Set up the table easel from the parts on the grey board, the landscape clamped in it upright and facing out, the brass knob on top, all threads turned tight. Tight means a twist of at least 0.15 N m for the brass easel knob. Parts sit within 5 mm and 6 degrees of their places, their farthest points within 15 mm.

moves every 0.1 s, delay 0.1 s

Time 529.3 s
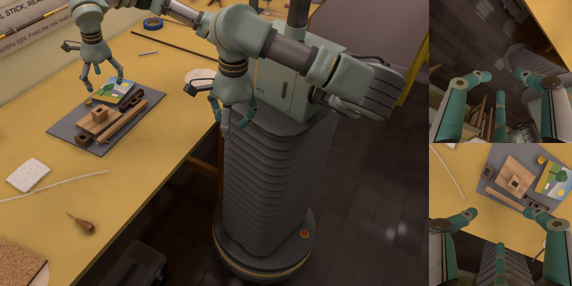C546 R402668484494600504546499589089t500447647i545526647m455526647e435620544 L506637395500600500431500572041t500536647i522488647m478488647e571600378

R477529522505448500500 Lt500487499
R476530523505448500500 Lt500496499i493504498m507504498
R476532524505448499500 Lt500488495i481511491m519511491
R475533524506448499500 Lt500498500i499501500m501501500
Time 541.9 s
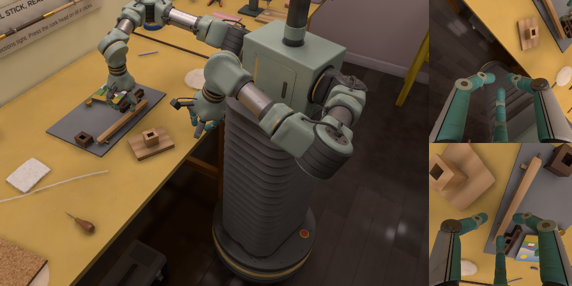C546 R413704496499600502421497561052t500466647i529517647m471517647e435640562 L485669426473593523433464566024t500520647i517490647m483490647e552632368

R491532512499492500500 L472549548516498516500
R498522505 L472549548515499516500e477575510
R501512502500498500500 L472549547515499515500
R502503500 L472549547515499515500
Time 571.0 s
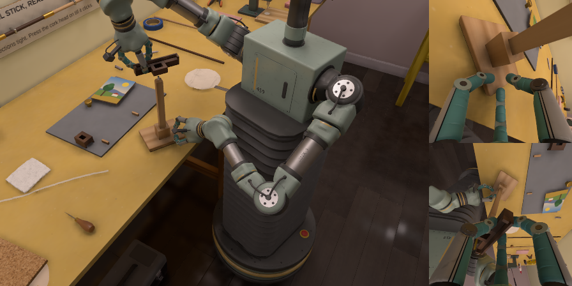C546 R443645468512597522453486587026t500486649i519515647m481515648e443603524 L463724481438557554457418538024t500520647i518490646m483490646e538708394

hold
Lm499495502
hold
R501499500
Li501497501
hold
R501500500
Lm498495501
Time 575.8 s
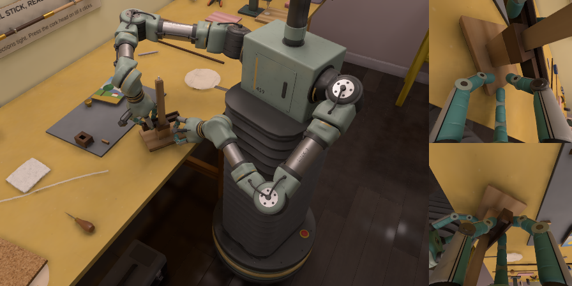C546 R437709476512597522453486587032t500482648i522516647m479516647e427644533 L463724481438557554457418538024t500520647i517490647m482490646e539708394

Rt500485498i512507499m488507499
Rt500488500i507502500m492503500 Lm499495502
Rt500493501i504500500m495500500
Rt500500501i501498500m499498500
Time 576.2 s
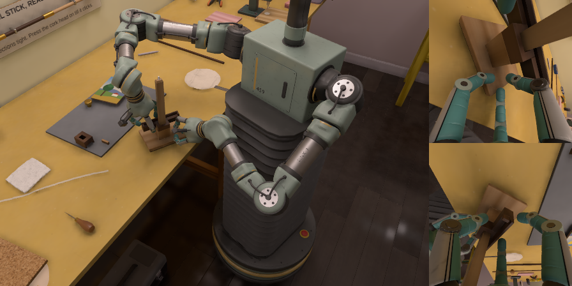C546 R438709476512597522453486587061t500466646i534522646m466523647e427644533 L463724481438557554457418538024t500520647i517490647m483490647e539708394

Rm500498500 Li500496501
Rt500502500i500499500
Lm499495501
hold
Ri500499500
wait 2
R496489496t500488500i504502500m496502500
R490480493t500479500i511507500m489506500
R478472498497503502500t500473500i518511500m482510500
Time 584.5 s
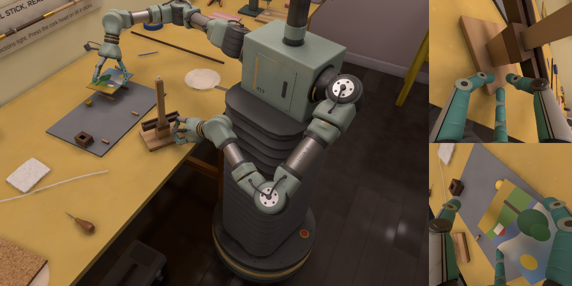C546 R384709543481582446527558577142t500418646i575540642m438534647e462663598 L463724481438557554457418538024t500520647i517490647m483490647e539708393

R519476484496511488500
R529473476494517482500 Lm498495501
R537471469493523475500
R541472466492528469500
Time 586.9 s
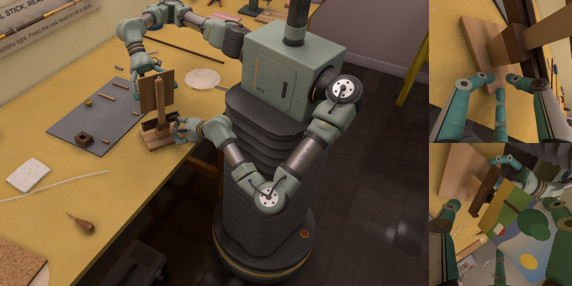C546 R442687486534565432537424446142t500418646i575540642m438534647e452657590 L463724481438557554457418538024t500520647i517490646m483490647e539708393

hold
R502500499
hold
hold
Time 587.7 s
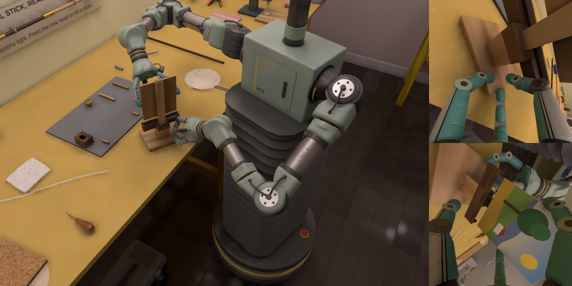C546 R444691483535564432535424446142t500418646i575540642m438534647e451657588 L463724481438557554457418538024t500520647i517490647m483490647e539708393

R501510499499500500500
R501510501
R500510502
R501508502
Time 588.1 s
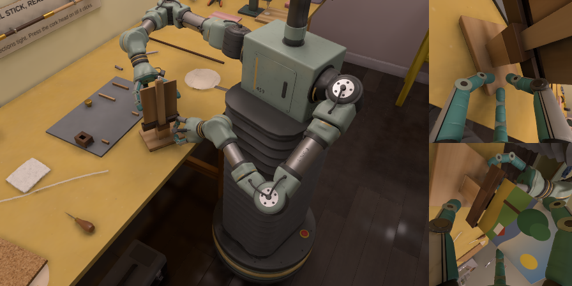C546 R444694483535564431534423446142t500418646i575540642m438534647e451657588 L463724481438557554457418538024t500520647i517490646m483490647e539708393

R501505501
hold
hold
hold
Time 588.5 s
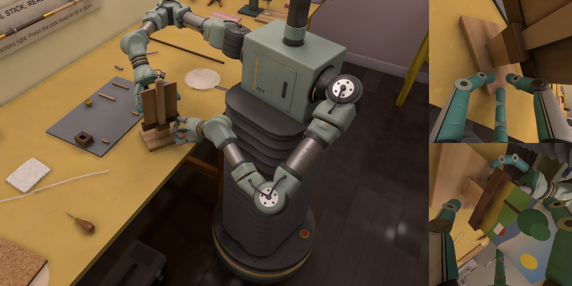C546 R444696483535563431534423446142t500418646i575540642m438534647e451657589 L463724481438557554457418538024t500520647i517490646m483490647e539708393

hold
Ri508505495m493504499
Ri512507492m491505498
Ri512507492m490506497
R501499500i506504497m491505498
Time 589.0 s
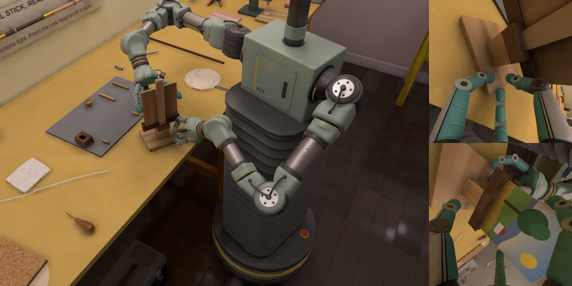C546 R444696483535563431534423446142t500418646i583544638m432538646e451657589 L463724481438557554457418538024t500520647i517490647m483490647e539708393

Ri497500504m494504499
Ri493499506m496504499
Ri493498506m496504498
Ri495499504m497503499
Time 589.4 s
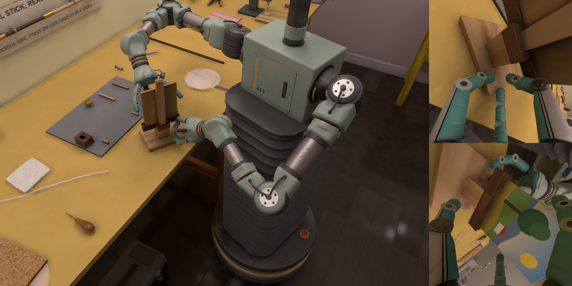C546 R444696483535563431534423446142t500418646i582546640m424543644e451657589 L463724481438557554457418538024t500520647i517490646m483490647e539708393

hold
hold
R498496507
R494493515
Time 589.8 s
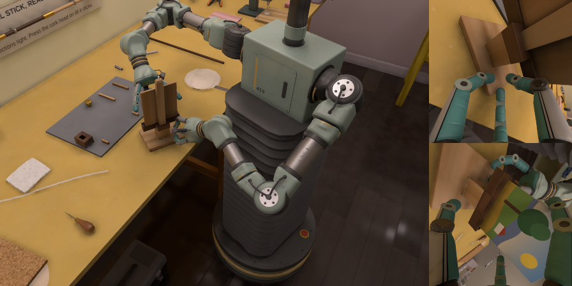C546 R444696483535563431534423446142t500418646i579545642m421546643e451657589 L463724481438557554457418538024t500520647i517490646m483490647e539708393

R488489526
R484487531
R487489526
hold
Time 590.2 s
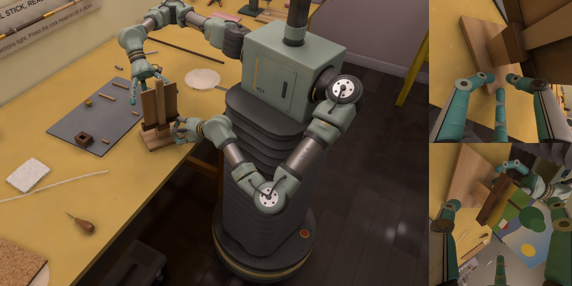C546 R440694491534563431534423446142t500418646i579545643m421545643e455658592 L463724481438557554457418538024t500520647i517490646m483490647e539708393

R498496507
Lm499495501
hold
hold
R494498504502501500500t500504500i489494504m511493504
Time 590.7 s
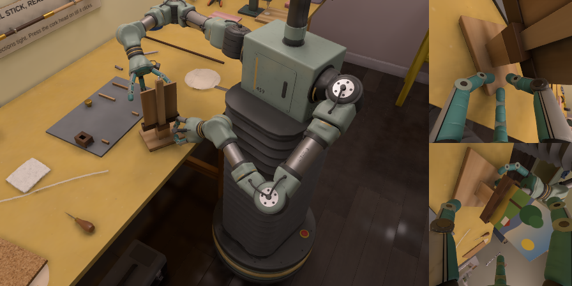C546 R439693493535563431534423446142t500418646i579545643m421545643e456658594 L463724481438557554457418538024t500520647i517490646m483490647e539708393

R485498507505503499500t500512500i482490504m518490504
R470502503511507497500m516491503
R456508495517511495500t500508500i488493501m511494500
R446513486524517494500t500504500i489494500m509494500 Li501497502
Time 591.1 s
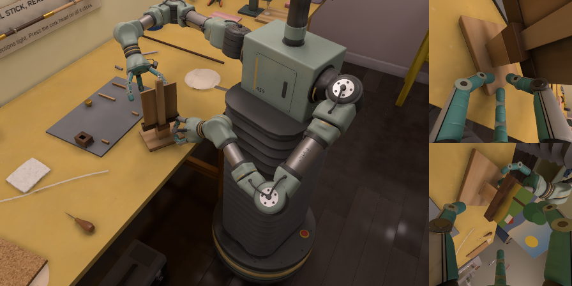C546 R435693495533566433532425442129t500428647i563537647m437537647e455658592 L463724481438557554457418538024t500520647i518490647m483490646e539708393

R439515480530523494500t500503500i489494500m510494500
R436514476534528494500t500503500i490494500m510494500e455481437
R435512475536532496500t500505500i490494500m510494500
R434508474536535498500t500508500i489494500m510494500 Lm499495501
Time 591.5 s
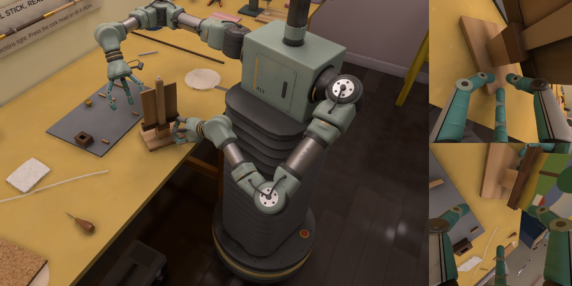C546 R416698490527581448513443419108t500433647i551530647m448530647e443654578 L463724481438557554457418538024t500520647i517490647m483490647e539708393

R434504474536537501500t500510500i496497500m509495500 Li502496501
R433503474534537504500t500510500i496497500m504498500
R435504474531536506500t500510500i497498500m503499500 Li502496500
R444513478526532508500t500509500
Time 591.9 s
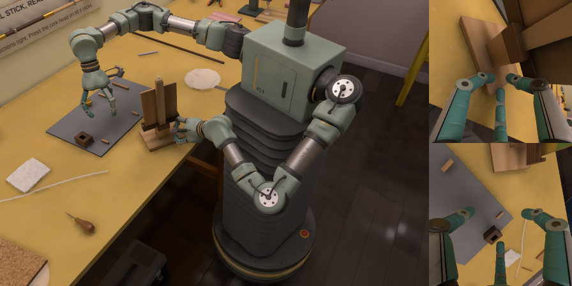C546 R395701483514596474478478405087t500444647i543525647m458524647e431646554 L463724481438557554457418538024t500520647i517490647m482490647e539708393

R457524483520526508500t500501500i494497500m506496500
R473531490514518507500t500512498i481489496m519489496
R487531495508511505500t500503500i497498500m504498500
R496521499504506503500i505503500m495503500
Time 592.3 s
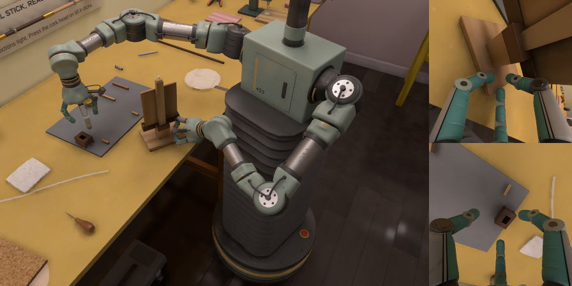C546 R379708478502600496451498413070t500452647i535520646m465520646e427644532 L463724481438557554457418537024t500520647i517490646m482490646e539708394

R500511500
Rt500498500
hold
hold
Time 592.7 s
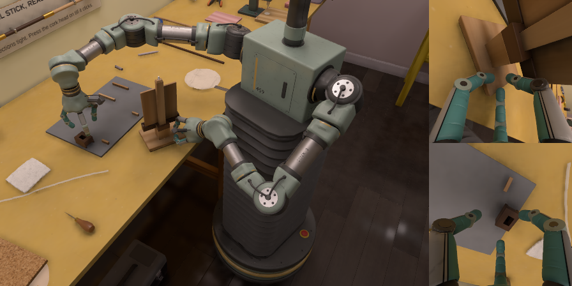C546 R378713477500600500447500415075t500454647i539522646m461523646e426647529 L463724481438557554457418538024t500520647i518490646m483490646e539708394

hold
R501512500
R501524500 Lm499495502
R501530500
R502527500
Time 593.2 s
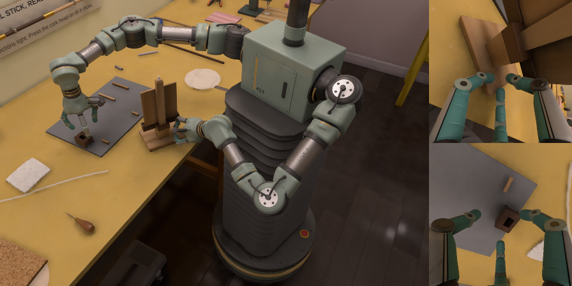C546 R377716477500600500447500415077t500453647i540523646m460523646e426649529 L463724481438557554457418538024t500520647i518490646m483490646e539708394

R502519500
R502513501 Li500497501
R502507501500500500500
hold
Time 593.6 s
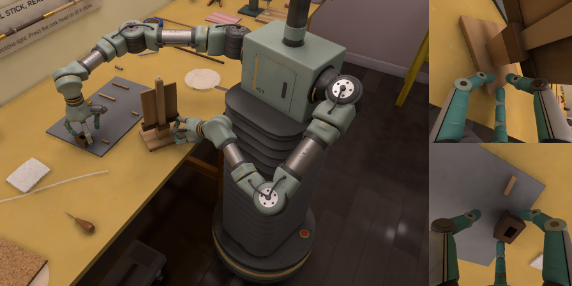C546 R377724477500600500447500415077t500453647i540523646m460523646e426653528 L463724481438557554457418538024t500520647i518490646m483490647e539708393

Li500497501
hold
R501498500 Lm499495501
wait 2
Ri491495500m509495500 Lm499495500
Ri487493501m513492501
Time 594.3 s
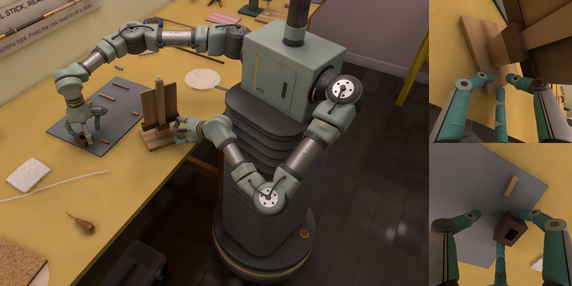C546 R377725477500600500447500415077t500453647i540523646m460523646e426653528 L463724481438557554457418538024t500520647i517490647m483490647e539708393

Ri487493500m513492500
Ri488493500m512493500 Lm499495501
Ri485493499m516493498
Ri485495498
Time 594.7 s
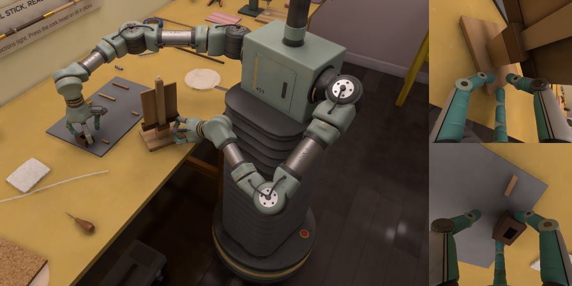C546 R377725477500600500447500415065t500453647i533517648m467517648e426653528 L463724481438557554457418538024t500520647i517490647m482490646e539708393

Rm515496497
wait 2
R502493501
R502485501
R502471500
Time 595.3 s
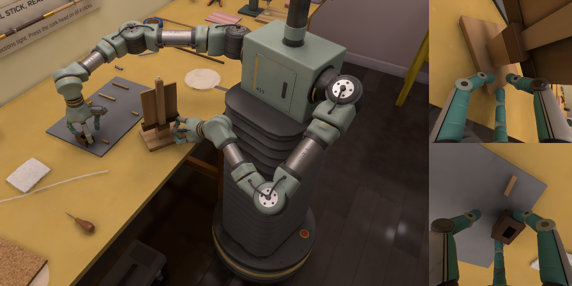C546 R377724477500600500447500415063t500453647i533515649m467515649e426653528 L463724481438557554457418537024t500520647i517490647m482490646e539708394

R502462500
R502468500
R502479500
hold
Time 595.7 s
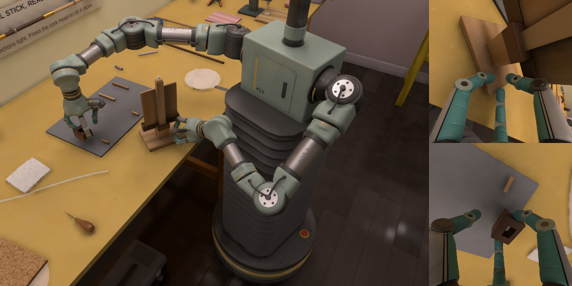C546 R377716477500600500447500415063t500453647i533515649m467515649e426649529 L463724481438557554457418538024t500520647i517490647m482490646e539708393

hold
Lm499495502
hold
R503497500
R506488500500499500500 Li501496500
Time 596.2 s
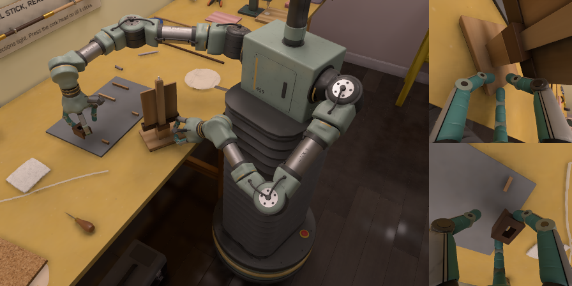C546 R377714477500600500447500415063t500453647i533515649m467515649e426647529 L463724481438557554457418538024t500520647i517490647m483490647e539708393

R510477500501497500500
R519462499501493501500
R529451499501490501500 Lm499495501
R538443498501486501500
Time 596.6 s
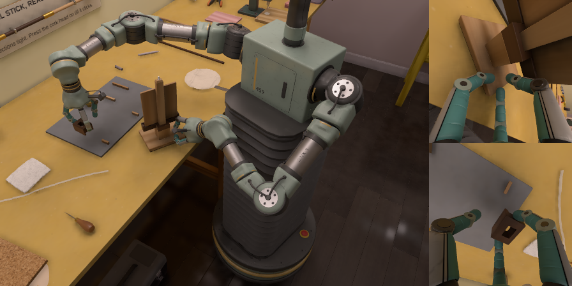C546 R380707477500600501450500413063t500453647i533515649m467515649e426645530 L463724481438557554457418538024t500520647i518490646m483490647e539708393

R544438498502482501500e509463514
R546436497503479501500e511460510
R548436497503477500500 Li500497501
R549437497504476500500
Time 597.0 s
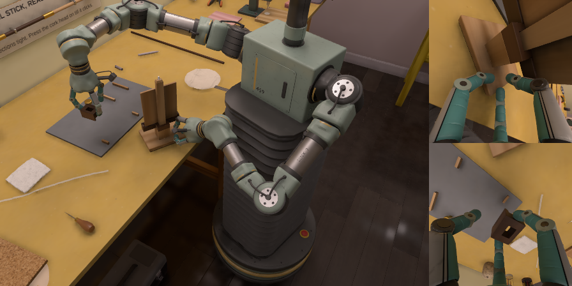C546 R393688476498600502467501405063t500453647i533515649m467515649e429634536 L463724481438557554457418538024t500520647i518490646m483490647e539708393

R550438497504475500500 Lm498495501
R551439497504474500500
R553441497504474500500 Li500497501
R555443497504474500500
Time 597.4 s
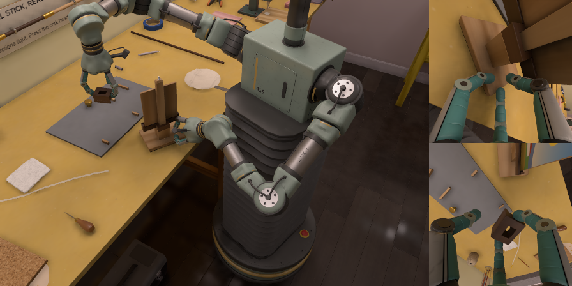C546 R408669475497600505494505400063t500453647i533515649m467515649e433622538 L463724481438557554457418538024t500520647i517490646m483490647e539708393

R558446497504474500500
R561449496504475500500
R564452496504476499500
R567455496504477499500
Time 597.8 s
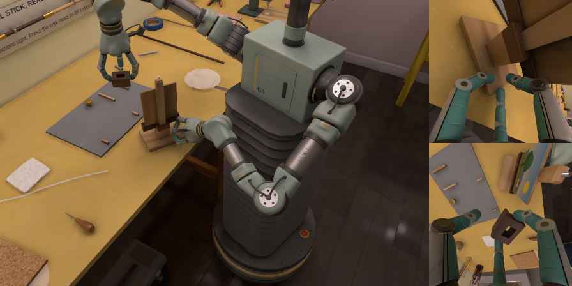C546 R425653474494600508521509403063t500453647i533515649m467515649e439610538 L463724481438557554457418538024t500520647i517490647m483490647e539708393

R568460496504479499500
R564473498504482499500 Lm499495501
R556488500503485499500
R538505502502489499500 Li501497501
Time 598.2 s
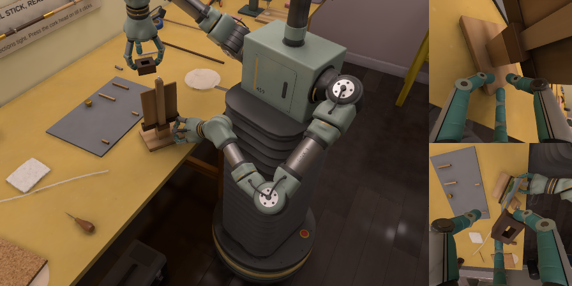C546 R445642473493599510542513410063t500453647i533515649m467515649e445600536 L463724481438557554457418538024t500520647i517490647m483490647e539708394

R521517503501493499500
R508517502
hold
hold
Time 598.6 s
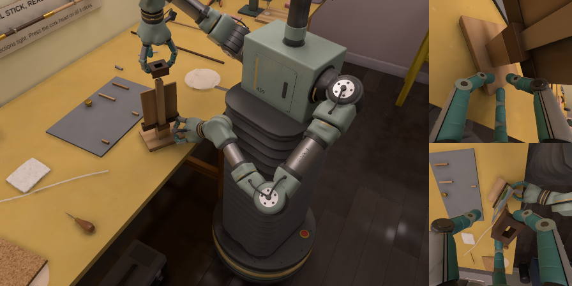C546 R452646474493599511549513414063t500453647i533515649m467515649e445601535 L463724481438557554457418538024t500520647i517490647m483490647e538708394

hold
hold
hold
R501504501
R500510502
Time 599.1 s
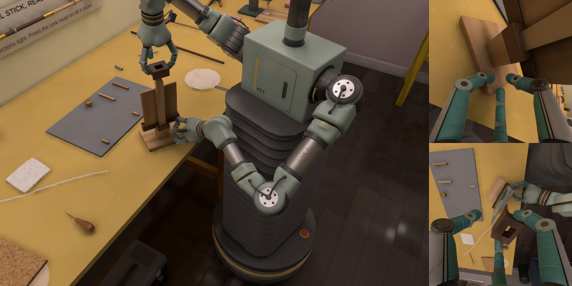C546 R452647474493599511549513414063t500453647i533515649m467515649e444602535 L463724481438557554457418538024t500520647i517490647m483490647e538708394

R500514502501501501500
R500515502
R500514502
R500513501500500500500
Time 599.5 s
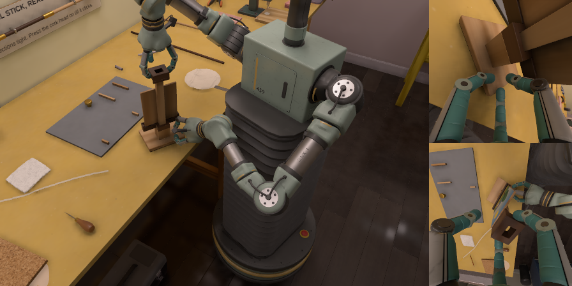C546 R452651475493599512549514414063t500453647i533515649m467515649e442604535 L463724481438557554457418538024t500520647i517490647m483490647e539708394

R500512502
R501513502
R500514502
R500517502
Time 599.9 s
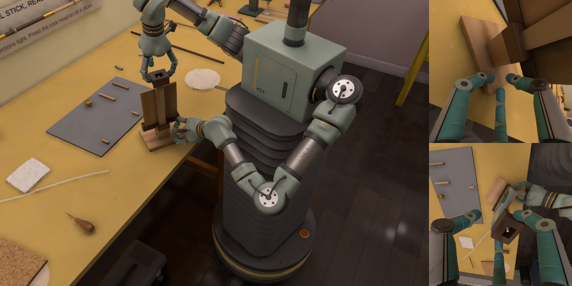C546 R451655475493599512549514414063t500453647i533515649m467515649e441607536 L463724481438557554457418538024t500520647i517490647m483490647e539708394

R500518502
R500519502e495509501 Li502497501
R501517502
R501515502
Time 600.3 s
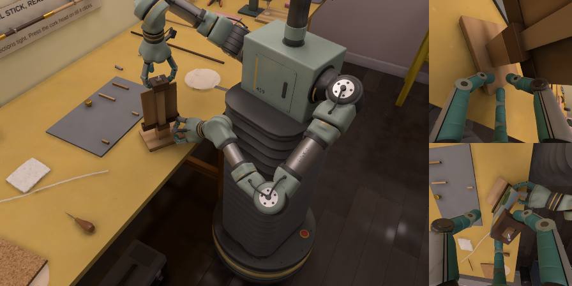C546 R451661476493599512549514414063t500453647i533515649m467514649e439610536 L463724481438557554457418538024t500520647i517490647m483490647e539708394

R501509502
hold
hold
hold
